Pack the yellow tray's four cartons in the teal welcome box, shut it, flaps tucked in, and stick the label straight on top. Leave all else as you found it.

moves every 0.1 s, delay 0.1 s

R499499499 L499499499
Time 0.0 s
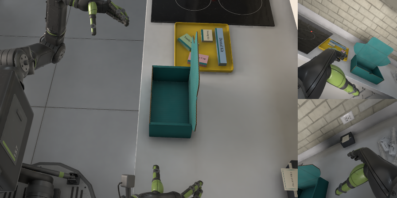C554 R520721349533543584592504461096t515488623i521606624m504606625r487607622l472604602e439753281 L470716482541538417410505457096t515512623i521394624m504394625r487393622l472396602e406772507

R500497499 L499497499
R500490499e500491500 L500490499e500491500
R499482500e500483500 L500482500e500482500
R499476499e501478500 L499475500e500477501
R500475499e502477500 L499474499e501475503
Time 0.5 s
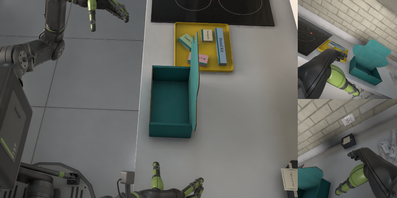C554 R520714349533543584592504461096t515488623i521606624m504606625r487607622l472604602e439746281 L470709482541538417410505457096t515512623i521394624m504394625r487393622l472396602e406765508

R500477499e501478500 L500477499e501478501
R499479500e500480500 L500479499e500480500
R499480500e500480500 L499479499e500481499
R499480499e499481500 L499480499e499481499
R499485499e497483499 L499485500e498486495
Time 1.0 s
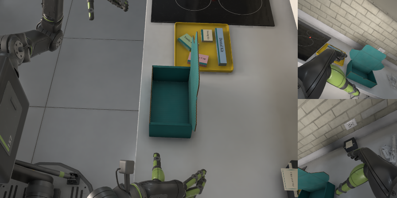C554 R520702349533543584592504461096t515488623i521606624m504606625r487607622l472604602e439735281 L470697482541538417410505457096t515512623i521394624m504394625r487393622l472396602e406753508

hold
hold
hold
hold
L499498499
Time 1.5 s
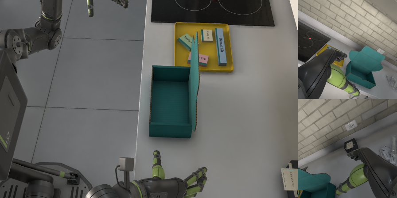C554 R520701349533543584592504461096t515488623i521606624m504606625r487607622l472604602e439733281 L470696482541538417410505457096t515512623i521394624m504394625r487393622l472396602e406752507

hold
Li499500500m500507500r500502500
Li497500500m500533494r500520501l501508504
Li495500500m501555473r501551487l503537506
Lm502549457r502561457l507560486
Li497500500m502525462r502539448l506551460
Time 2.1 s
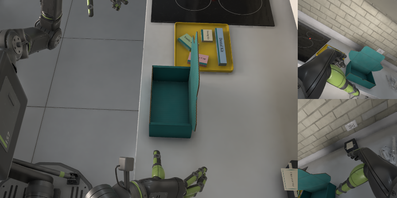C554 R520701349533543584592504461096t515488623i521606624m504606625r487607622l472604602e439733281 L470695482541538417410505457074t515512623i517396624m505450598r489448605l473438606e406752507

Lm501507480r502513465l506523456
Lm500502493r501501488l501503473
Lm500500495l500500490
Lm500500496r500499496l500500496
Ri499500500m500493500r500499500
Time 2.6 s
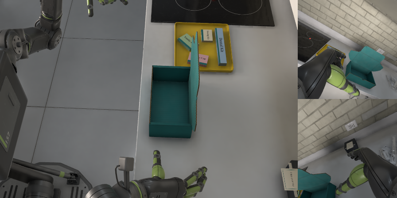C554 R520701349533543584592504461096t515488623i521606624m504606625r487607622l472604602e439733281 L470695482541538417410505457072t515512623i515395624m506456575r490460569l479461561e406752507

Ri497500500m500467494r500480501l501492504 Lr500500498
Ri495500500m501445473r501448487l503463506 Lr500500499
Rm502451457r502439457l507439486
Ri497500500m502475462r502461448l506449460
Rm501493480r502488463l504476457
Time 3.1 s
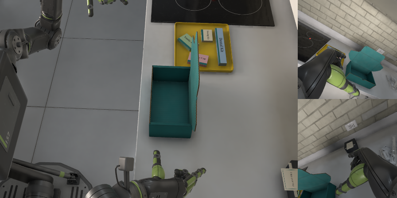C554 R520701349533543584592504461072t515488623i516604624m506545584r489541582l478542588e439733281 L470695482541538417410505457072t515512623i515395624m506456574r490460566l479461560e406752507

Rm500498493r501499489l500497473
Rm500499495r500500498l500501490
Rm500500496r500500498l500500496
Rr500500496l500500498e496490492
Rr500500498e492481484
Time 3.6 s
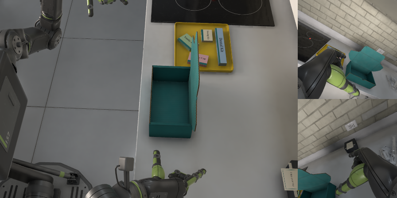C554 R520701349533543584592504461072t515488623i515605624m506544574r490540567l478539560e438731280 L470695482541538417410505457072t515512623i515395624m506456574r490460566l479461560e406752507

R499498499r500500499e492476483
Re492477485
Re492477487
R499499500e492478488
Re493478490
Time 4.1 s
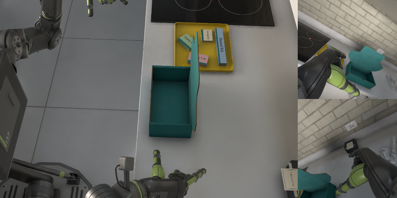C554 R520701349534543584592504461072t515488623i515605624m506544574r490540566l478539560e434719272 L470695482541538417410505457072t515512623i515395624m506456574r490460566l479461560e406752507

R498498500502499500500t500508501i500488501e493482492 L499498499t500492501i500512501
R496493503507498501500t500512501i500484501e495491495 L500497497501501500500t500488501i500516501
R493488507515496504500t500514501i500486501 L501497494501502500500t500486501i500514501
R489480511524493507500t500513500i500487500 L503496491501503500500t500487500i500506500
R486473511531491509500t500513500i500487500 L504495489502504500500t500498500i500503500
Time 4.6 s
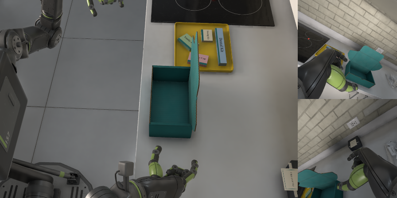C554 R517695353526525593594517469046t515504624i515586626m506544574r490540566l478539560e431715270 L471695479539539416409505460047t515496624i515412625m506456574r490460566l479461560e407750508

R485467508536490511500t500513500i500489500 L505495487502505500500t500490500i501513499m500500498r500500499l500500499
R485463504538490512500t500511500i500495500 L505496485502506500500t500497500i500503500m501500500r499500500l501500500
R486460498540490514500t500501500i500498500 L505496485503506500500t501482499i501514499m500500498r500500498l500500499
R487460491540490516500t500509499i501488498m500500498r500501498l501500499 L505496486503506500500t499500500i500496500m500500501r500500501l500500501
R489460484540490516500t500503500i500498500m501500500r500500499l501500500 L505497486502506501500t499503500i499495500r500500501
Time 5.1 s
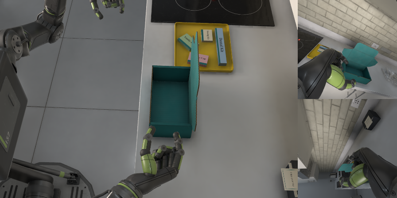C554 R509673353511460591587548511026t515517624i515573625m506544574r490540566l479539559e429721270 L474693472529543415405506470028t515484624i516424625m506456573r490460565l479461559e409745511

R492460479540490517500t501512498i501489498m500500499r500500499l500500499 L504497485502505501500
R496462472540489518500t500499500i499505501m500500501r500500501l500500501 L504497484503505501500t500503500
R498465467540489518500 L504499484503506501500i500499500
R501470463540489519500 L505499485503506501500
R504474459540488519500 L504500485503506501500
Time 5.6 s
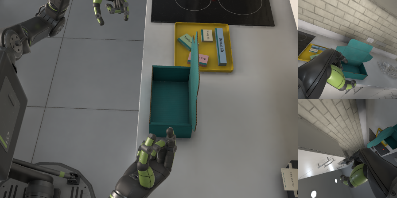C554 R508652336520412542562545564024t515520624i515574626m506543574r490540566l479539560e429729272 L476693464519549415402505481039t515491625i515416625m506456574r490460566l479461560e411739514

R507479456541488519500 L504500485502505502500
R510485455540488520500 L504501485502505503500
R511491456538488519500 L504502485503505503500
R512497456538489518500 L504503485503505502500
R514503456539488519500 L503504486503505503500
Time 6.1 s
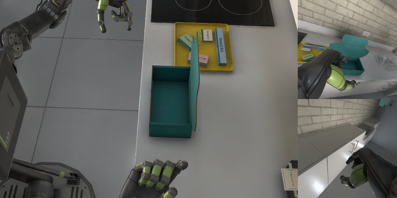C554 R515645309551416482534501594024t515520624i515574626m506543574r490540566l479539560e427733273 L478694455508554416400501492039t515491625i515416625m506456574r490460566l479461560e413732517

R515508458539488519500 L503506487503505504500
R515513461538488519500 L504507488503504504500
R514518465538488519500 L504508489502504505500
R513522468538489519500 L504510490502503506500
R513527471539489519500 L504511492502502506500
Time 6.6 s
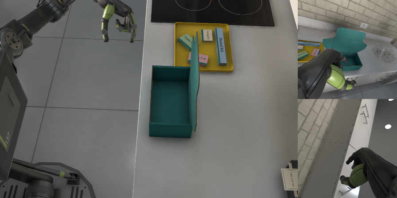C554 R525656287582467453523444580024t515520624i515574626m506543574r490540566l479539560e424732271 L480699449496558419400492500039t515491625i515416625m506456574r490460566l479461560e416726518

R511531475540489519500 L504512495502501506500
R509533481539489520500 L504513497502500506500
R506533488538489519500 L503514500502500506500
R503534493537490519500 L503514502501499506500
R500536498538490521500 L503514504501498506500
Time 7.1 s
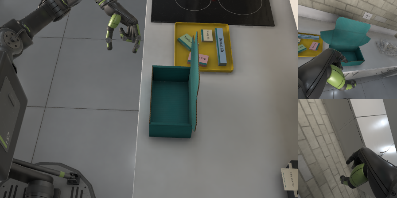C554 R530677278591530471538413530024t515520624i515574626m506543574r490540566l479539560e419730268 L483707448488559420402480500039t515491625i515416625m506456574r490460566l479461560e417726518

R497537502539490522500 L502513506501497506500
R493535508539490522500 L501513508500497505500
R489532513537490523500 L501513509500497505500
R484529517536490524500 L501512510500496505500
R480526521536490525500 L501511510499495505500
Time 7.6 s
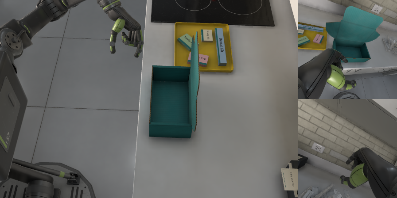C554 R525698286569568524572433482024t515520624i515574626m506543574r490540566l479539560e415728265 L484714452487558420405470494039t515491625i515416625m506456574r490460566l479461560e414727519

R475522524535490526500 L501510511499496504500
R472517525533490526500 L501510511500496503500
R471512523529490525500 L500508510500496503500
R473507520523491522500 L499506508499497503500
R478503515517493516500 L499505506499498502500
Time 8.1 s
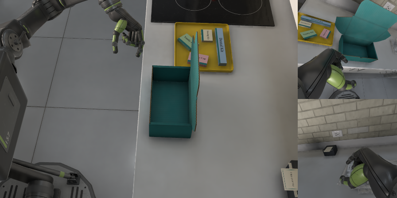C554 R509707300528562573596488473024t515520624i515574626m506543574r490540566l479539560e413728264 L485719457489556418408464488039t515491625i515416625m506456574r490460566l479461560e409727520

R484501510511495511500 L499503504500498501500
L499501502
R498498501501499501500
hold
hold
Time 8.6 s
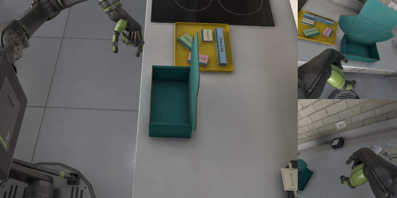C554 R505707303519557580597500477024t515520624i515574626m506543574r490540566l479539560e412728264 L485721458490556418408463486039t515491625i515416625m506456574r490460566l479461560e408728520

hold
hold
R499499500
L499498500
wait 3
B500505500
B501516499
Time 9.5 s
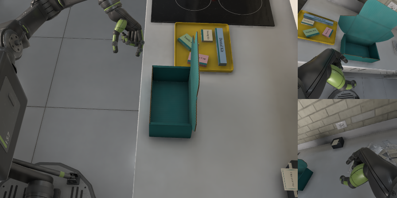C554 R505707303519557580597500477024t515520624i515574626m506543574r490540566l479539560e412728265 L485720458490556418408463486039t515491625i515416625m506456574r490460566l479461560e408727520

L499500503 B501531497
B501543496
B502552496
B502556496
B502556496
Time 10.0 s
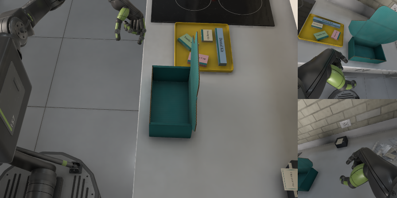C554 R505706323520557580597500476024t515520624i515574626m506543574r490540566l479539560e412728288 L487720479489556418408463487039t515491625i515416625m506456574r490460566l479461560e411728543

B502550496
B501541497
B501529498
B500515499
hold
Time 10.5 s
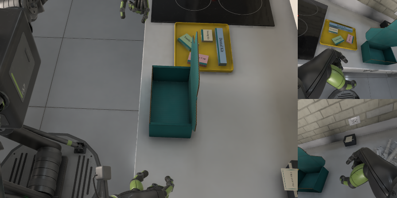C554 R506706345521557579597500475024t515520624i515574626m506543574r490540566l479539560e412728307 L489721501488556418408463488039t515491625i515416625m506456574r490460566l479461560e414727563

hold
hold
hold
hold
hold
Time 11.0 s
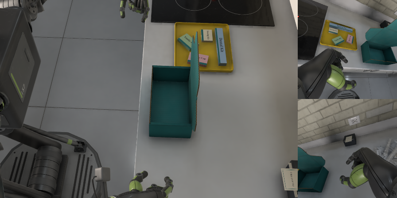C554 R506707343521557579597500475024t515520624i515574626m506543574r490540566l479539560e412728307 L489720499488556418408463488039t515491625i515416625m506456574r490460566l479461560e414727562

hold
R499499499
hold
Lt500501500i500499500
L508501497504502498500t500510500i500490500
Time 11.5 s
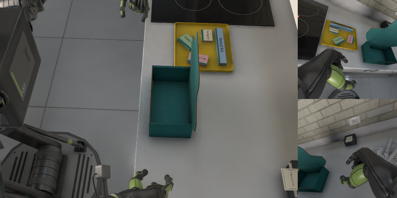C554 R506707343521557579597500475024t515520624i515574626m506543574r490540566l479539560e412728307 L489720500488556418408463488040t515491625i515416625m506456574r490460566l479461560e414727563

L521504493509505496500i500490500
L532506489514507494500
L540508484518509493500
L544508481520510492500
L545507480521511492500
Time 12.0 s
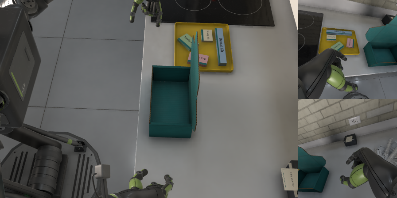C554 R506707344521557579597500475024t515520624i515574626m506543574r490540566l479539560e412728307 L505724494485574435404474493054t515501625i515406625m506456574r490460566l479461560e437727553

L544507481521511491500
L544507481521510491500
L544508481521510491500
L543509481520510491500
L538510483520510491500
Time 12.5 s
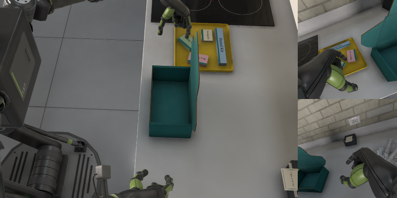C554 R506707343521557579597500475024t515520624i515574626m506543574r490540566l479539560e412728307 L529730485488595472401489506054t515501625i515406625m506456574r490460566l479461560e459722534

L532511485521511491500
L527513486520511491500
L523516487520510491500
L518519490517509492500
L510523495510506495500
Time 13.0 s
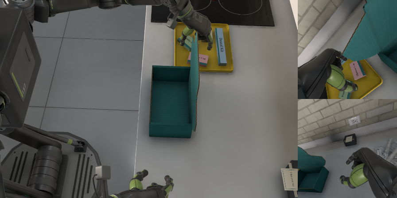C554 R506707343521557579597500475024t515520624i515574626m506543574r490540566l479539560e412728307 L546738478501599511403498523054t515501625i515406625m506456574r490460566l479461560e467719522

L503521499
L500511501
hold
hold
L499499501500500500500
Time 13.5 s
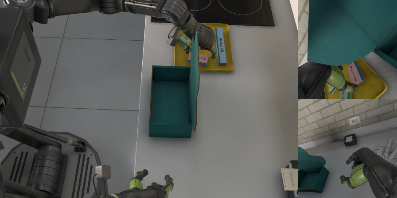C554 R506707343521557579597500475024t515520624i515574626m506543574r490540566l479539560e412728307 L548744477504599517404500526054t515501625i515406625m506456574r490460566l479461560e466722521

L498501501
L498503500
L498505501
L498505501
L499505501
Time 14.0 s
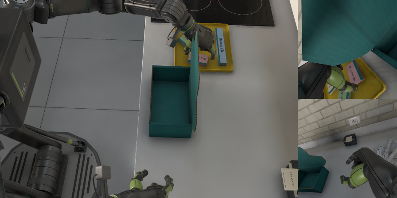C554 R506707343521557579597500475024t515520624i515574626m506543574r490540566l479539560e412728307 L548746477504599517404500526054t515501625i515406625m506456574r490460566l479461560e466723522

L499504501
L499504501
L499504501
L499505501
L499505501
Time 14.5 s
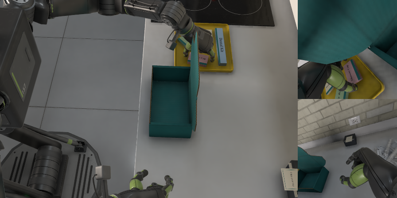C554 R506707343521557579597500475024t515520624i515574626m506543574r490540566l479539560e412728307 L548749477504599517403500526054t515501625i515406625m506456574r490460566l479461560e465724522

L499504501
L499503501
L499503501
L499499501
hold
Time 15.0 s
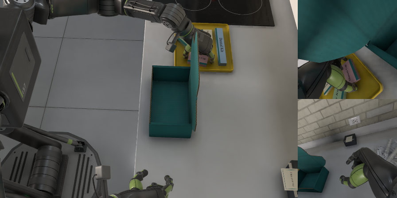C554 R506707343521557579597500475024t515520624i515574626m506543574r490540566l479539560e412728307 L548751477505599517403500526054t515501625i515406625m506456574r490460566l479461560e465725522

hold
hold
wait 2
Lt500496500i500506501
Li500506500
Lt500496500
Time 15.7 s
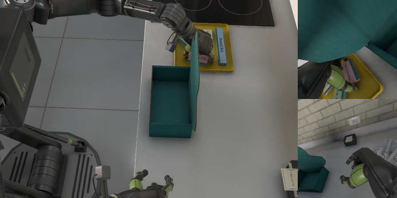C554 R506707343521557579597500475024t515520624i515574626m506543574r490540566l479539560e412728307 L548751477504599517403500526050t515498625i515409625m506456574r490460566l479461560e465725522

Lt500496500i500504500
Lt500496500i500506500
Lt500496500
Lt501499500i501502500
Lt500494500i501505500m500500499r500500499l500500498
